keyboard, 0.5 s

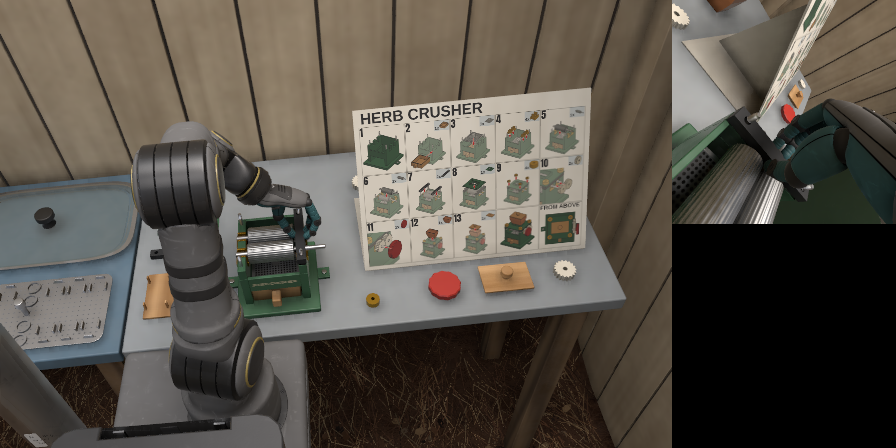R -107 829 720, 10 98 -16, 99 -8 11, 11, tips 13 28 104, 18 51 105, 3 52 105. Base. Camera 956, -4 75 66, 100 5 0

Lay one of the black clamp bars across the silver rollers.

> a1 r11 q1 z7 thumb -1 -16 4 index 1 11 3 middle 0 8 2
